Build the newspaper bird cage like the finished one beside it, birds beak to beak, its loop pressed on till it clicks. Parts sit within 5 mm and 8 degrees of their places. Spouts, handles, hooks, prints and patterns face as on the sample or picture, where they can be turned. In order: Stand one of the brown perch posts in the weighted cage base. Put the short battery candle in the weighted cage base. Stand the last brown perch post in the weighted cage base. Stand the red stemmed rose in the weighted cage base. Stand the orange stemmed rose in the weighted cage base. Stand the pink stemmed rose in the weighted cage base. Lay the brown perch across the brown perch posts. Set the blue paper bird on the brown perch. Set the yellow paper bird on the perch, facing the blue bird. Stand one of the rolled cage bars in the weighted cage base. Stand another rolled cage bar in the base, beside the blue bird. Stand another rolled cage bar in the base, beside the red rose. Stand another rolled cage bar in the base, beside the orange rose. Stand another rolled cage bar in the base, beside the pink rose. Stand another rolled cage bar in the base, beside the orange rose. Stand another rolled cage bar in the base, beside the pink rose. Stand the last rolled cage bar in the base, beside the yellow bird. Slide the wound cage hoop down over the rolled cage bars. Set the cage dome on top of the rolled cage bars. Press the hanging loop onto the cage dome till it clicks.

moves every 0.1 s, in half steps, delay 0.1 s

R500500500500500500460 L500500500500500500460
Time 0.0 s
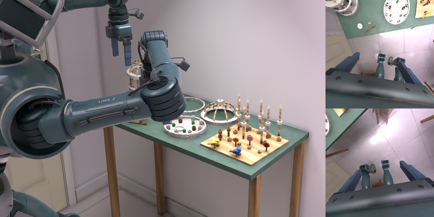C524 R490659584500600501543501410110e496613509 L459646667500600500543500410110e390602695

R499500492500498500460 L497506495500502500460
R497502479501494498460 L489514485501504498460
R493506457502488494460 L481528470501506496460
R490508435504482493460 L469542454502510494460
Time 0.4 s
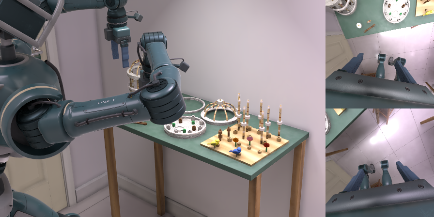C524 R489659579502600502547500412082e495614503 L457649664501600500540500408081e389603696

R489508421505478491460 L462552443504512493460
R487508414505478491467 L462554440502512491468
R487508417505478491500 L462554440502512491500
R488508423504478493500 L464552444502512491500e499506502
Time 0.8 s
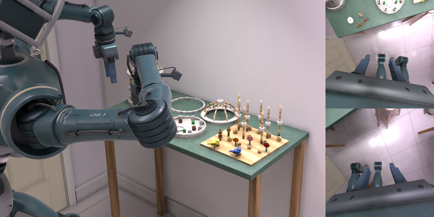C524 R487661559509599508563500422042e488620483 L447662649509600503530500405041e386606698

R490506438504482495500 L470540455502510494500e503500500
R493504459503488497500 L480526472500506497500e503500500
R497502479 L491514486498504499500
R498502493
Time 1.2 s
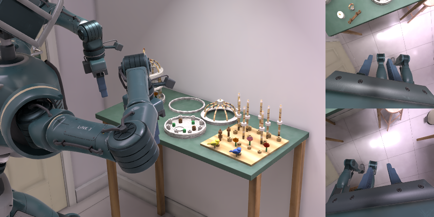C524 R485662551511599510569500427040e480623471 L444667644511599503526500403040e387606698

hold
R500500500500500500500 L500500500
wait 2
B503500503
B512499510
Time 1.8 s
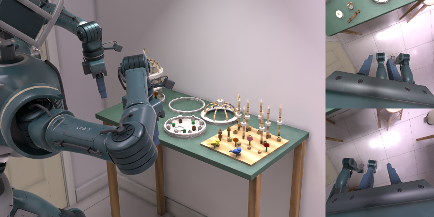C524 R486662551511599510569500428040e481623472 L444667644511599503526500403040e387606698

B525498519
B537498528
B546498536
B554497542
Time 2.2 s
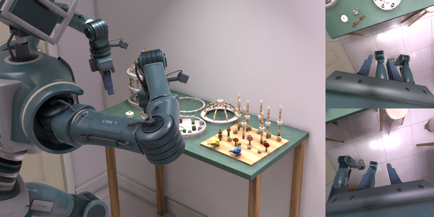C524 R500662565510599511574500433040e502623485 L451667654511599504534500406040e390606703

B559497546
B563497549
B563498550
B562498548
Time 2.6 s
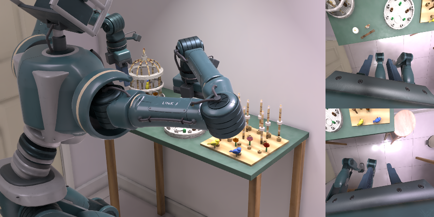C524 R528662597508599512585500447040e538623514 L464667677510599505549500413040e395606713

B558498545
B551498541
B542498534
B532498526
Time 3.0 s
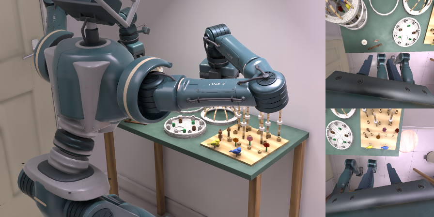C524 R542662620506599513590500456040e565623543 L470667692509599506558499419040e398606722

B522498517
B510499508
hold
hold
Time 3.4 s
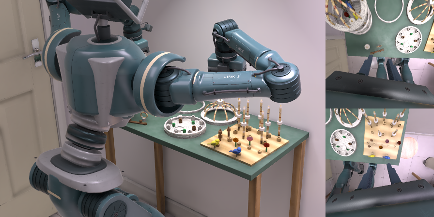C524 R545662626506599513591500459040e571623551 L471667697509599507561500421040e398606725

hold
hold
hold
L496498505
L489500512499500502500
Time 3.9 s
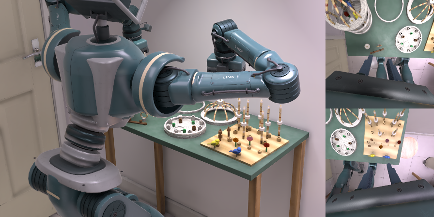C524 R545662626506599513591500459040e571623551 L471667697509599507561500420040e397606725

L480518523497498503500
L470542532496498505500
L464562538496498505500
L464574541496496507500
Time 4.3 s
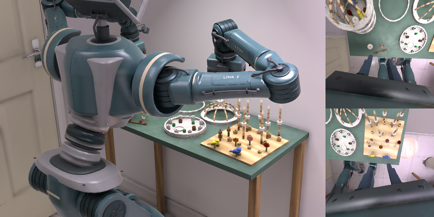C524 R545662626506599513591500459040e571623551 L466673702507600504562499421040e390614725

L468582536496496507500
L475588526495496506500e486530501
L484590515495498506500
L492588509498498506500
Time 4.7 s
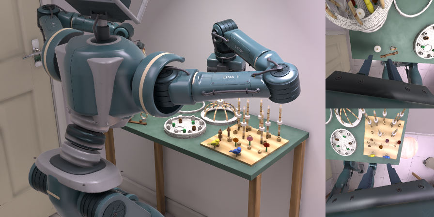C524 R545662626506599513591500459040e571623551 L460692709502600501564499423040e388621726

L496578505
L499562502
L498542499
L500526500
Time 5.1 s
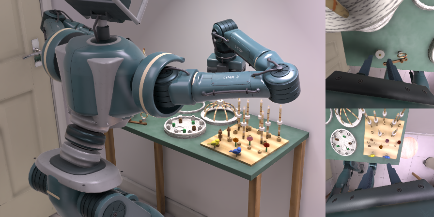C524 R545662626506599513591500459040e571623551 L459708710499600500564500423040e391626727

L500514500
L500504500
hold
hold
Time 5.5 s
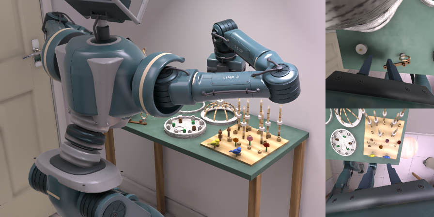C524 R545662626506599513591500459040e571623551 L459710710500600500564500423040e391627728

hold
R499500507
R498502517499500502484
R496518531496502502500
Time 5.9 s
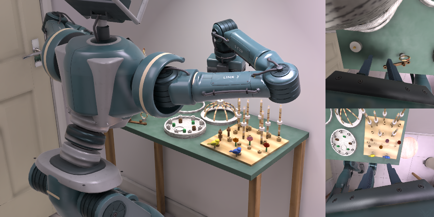C524 R545662628506599513591500459040e572623553 L459710710500600500564500423040e391627728

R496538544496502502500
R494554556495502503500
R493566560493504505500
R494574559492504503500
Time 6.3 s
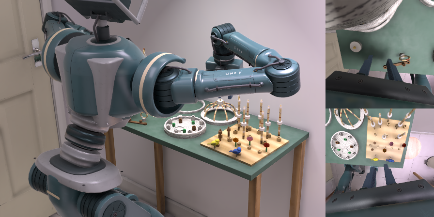C524 R544671638504600509590501457024e575625567 L459710710500600500564500423040e391627728

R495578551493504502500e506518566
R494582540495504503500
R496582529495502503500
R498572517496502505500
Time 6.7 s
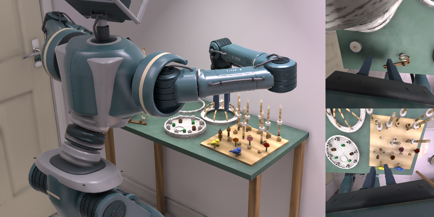C524 R543689648501600503589500455024e576631580 L459710710500600500564500423040e391627728

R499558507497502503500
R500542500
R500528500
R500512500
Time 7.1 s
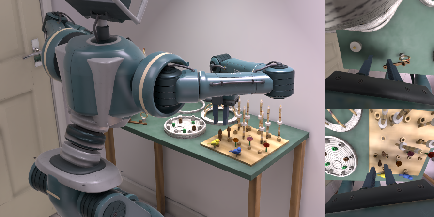C524 R543701650500600501589501454024e576636582 L459710710500600500564500423040e391627728

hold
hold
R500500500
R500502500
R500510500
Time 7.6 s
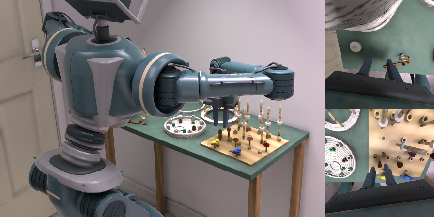C524 R542702650500600501589501454024e576636582 L459710710500600500564500423040e391627728

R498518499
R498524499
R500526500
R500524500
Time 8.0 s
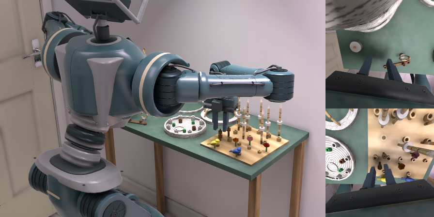C524 R542707650500600501589501454024e575638582 L459710710500600500564500423040e391627728

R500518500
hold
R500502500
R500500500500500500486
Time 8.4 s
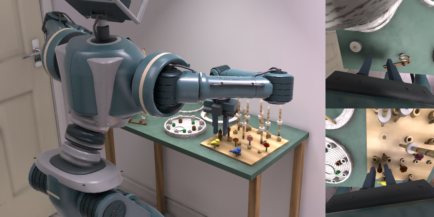C524 R542709650500600501589501454024e575639582 L459710710500600500564500423040e391627728

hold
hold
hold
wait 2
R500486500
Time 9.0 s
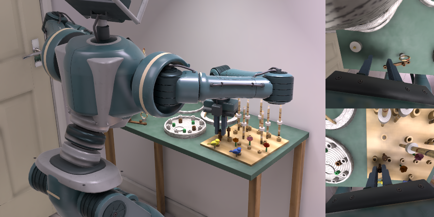C524 R542709650500600501589501454013e575639582 L459710710500600500564500423040e391627728

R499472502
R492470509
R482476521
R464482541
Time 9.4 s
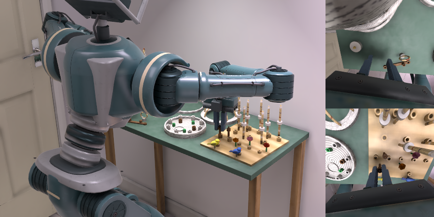C524 R541704651500600501589501454013e575637585 L459710710500600500564500423040e391627728

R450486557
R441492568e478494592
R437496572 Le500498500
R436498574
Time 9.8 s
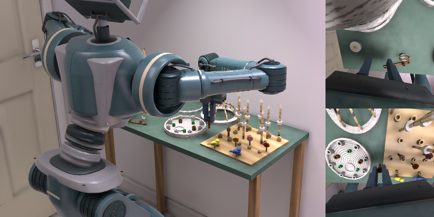C524 R530702664500600501589501454013e571636604 L459710710500600500564500423040e391627728

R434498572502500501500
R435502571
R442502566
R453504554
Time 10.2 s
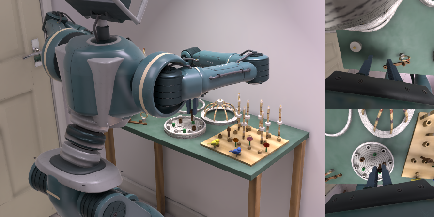C524 R515701680499600501589501454013e561638622 L459710710500600500564500423040e392627728

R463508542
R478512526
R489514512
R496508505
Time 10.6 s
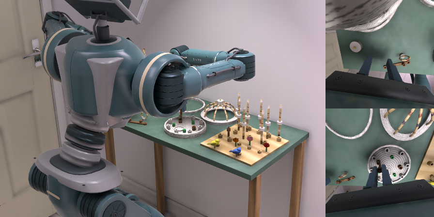C524 R508704688499600501589501454013e555639628 L459710710500600500564500423040e392627728

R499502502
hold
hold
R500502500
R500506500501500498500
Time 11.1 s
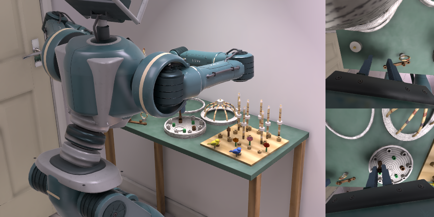C524 R508704688499600501589501454013e555640628 L459710710500600500564500423040e392627728

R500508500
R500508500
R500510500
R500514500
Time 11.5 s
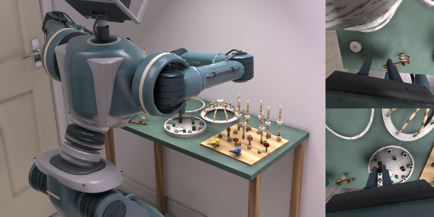C524 R508705688500600502589501454013e555640628 L459710710500600500564500423040e392626728

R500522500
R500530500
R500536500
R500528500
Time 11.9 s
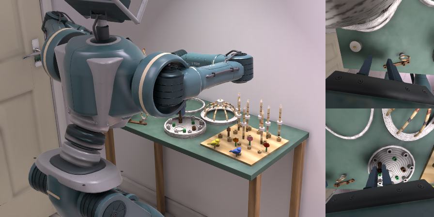C524 R508709688500600502589501454013e555642629 L459710710500600500564500423040e392627728

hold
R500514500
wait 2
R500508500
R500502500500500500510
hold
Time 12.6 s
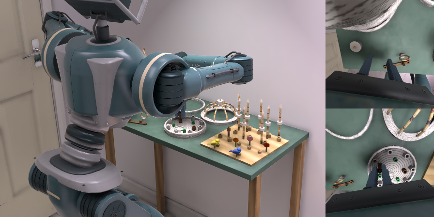C524 R508709688500600502589501454013e555642629 L459710710500600500564500423040e392627728

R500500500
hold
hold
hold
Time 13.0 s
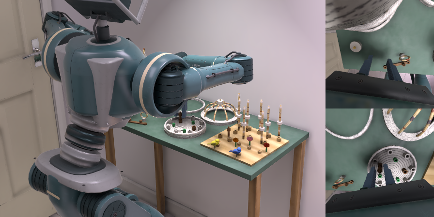C524 R508709688500600502589501454023e555642629 L459710710500600500564500423040e391627728

R500484500 L495490512502516494500
R501468498 L490480523506536490500
R504462495 L479482540509552484500e423522470
R511462488501500498500 L471490554509564481500e406528458
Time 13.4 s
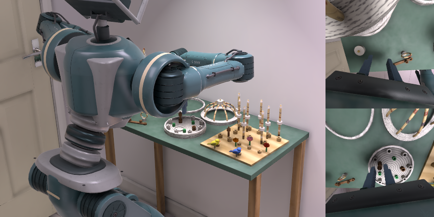C524 R508703687500600502589501454023e556639628 L456707715508600503544499410040e381628724

R522456469504500498500 L467498559507568480500e412524452
R536454449505500497500 L470504553506566478500e430520452
R548456436505500497500 L478510537503552481500
R552454431505500497500 L489512522502534489500
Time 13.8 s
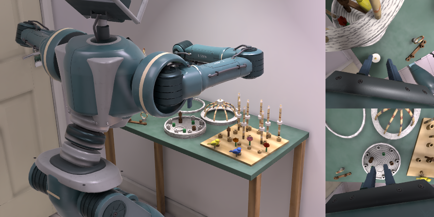C524 R516693677502600506589501454023e564633617 L450708726524597499499499400040e366633714

R552456428507500495500 L496510510501518496500
R552458428507500495500 L497504503
R552458428505500497500
R553458427505500497500
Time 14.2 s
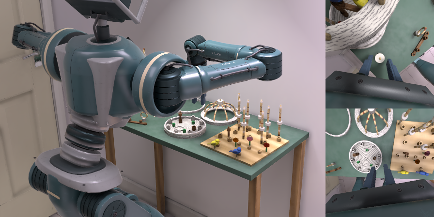C524 R527684662505599512589501454023e573628597 L449709727526597497491500400040e365633714

R555458428505500497500
R553458430505500497500
R551458430507500495500
R549462431507500495500
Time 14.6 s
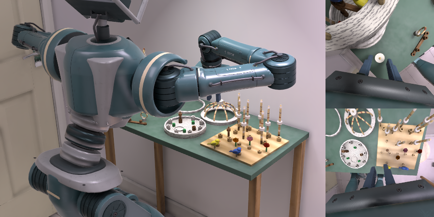C524 R539674646508598517589501454023e575626573 L449709727526597497491500400040e365633714

R544470440
R536478452503500497500
R526490467
R516498479501500498500
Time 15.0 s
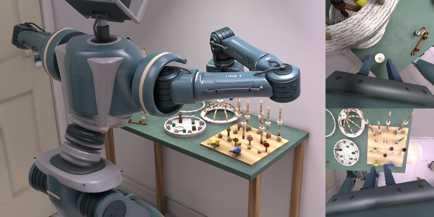C524 R547669635510597521589501454023e573627556 L449709727526597498492500400040e365633714

R508502491
hold
hold
hold
L501510498
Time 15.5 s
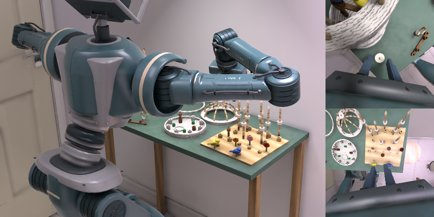C524 R548669634510597521589501454023e572627554 L449709727526597498492500400040e365633714

L503522497
L501528498
L500528500
L498524499
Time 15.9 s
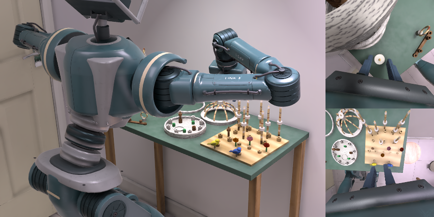C524 R548669634510597521589501454023e572627554 L450714727526597497492500400040e367634715

L500518500
L500510500
hold
hold
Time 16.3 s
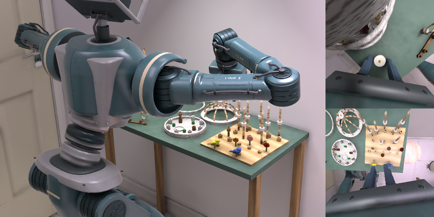C524 R548669634510597521589501454023e572627554 L449717727526597498492500400040e367634716

L500500500500502500490
hold
L500500500500500500500
hold
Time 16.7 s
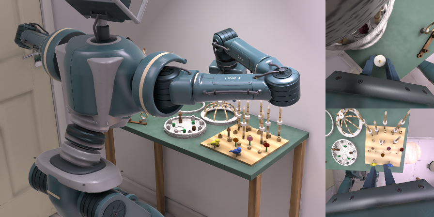C524 R548669634510597521589501454023e572627554 L449717727526597497491500400031e367634716

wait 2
L500482500
L501462498
L505444494500506500500
L508434488500514500500
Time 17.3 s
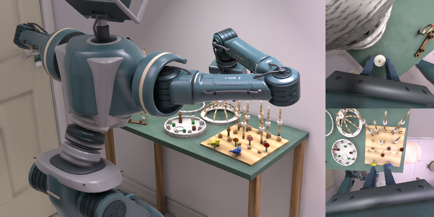C524 R548669634510597521589501454023e572627554 L450711726526597497490500400031e365634714

L517440472500516500500
L529456454500518500500
L542474436500522500500
L550488424500524500500
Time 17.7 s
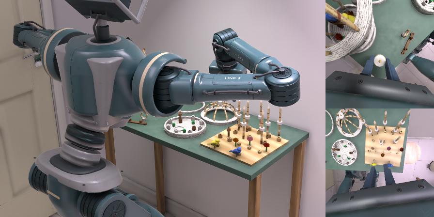C524 R548669634510597521589501454023e572627554 L455700719525597494477500403031e368632717

L555500418500524500500
L560508417500524500500
L564512421500526500500e599484544
Re498494499 L569512424497526500500e615482539
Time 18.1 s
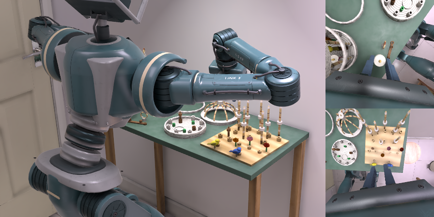C524 R548669634510597521589500454023e572627554 L469700699523597489457500410031e387629726

L573510431500524500500
L577510437500524500500
L583510442500526500500
L586512447498526499500
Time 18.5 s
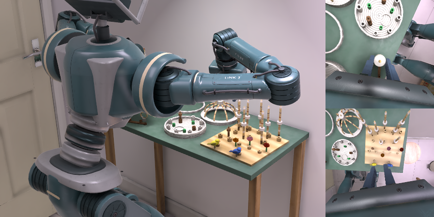C524 R548669634510597521589500454023e572626554 L486703684520597485440499420031e414628731

L585514452498524499500e609506491
L581518456500524500500e606508481
L567526466501522498500e582514482
L549532474501516498500
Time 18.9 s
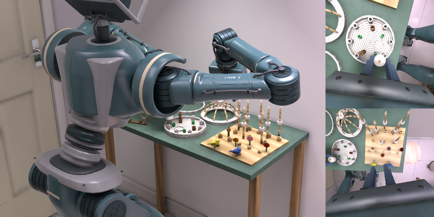C524 R548669634510597521589501454023e572626554 L503707674517597481427499432031e437630728

L526530485500510500500
L511524494498506499500
hold
L499504502
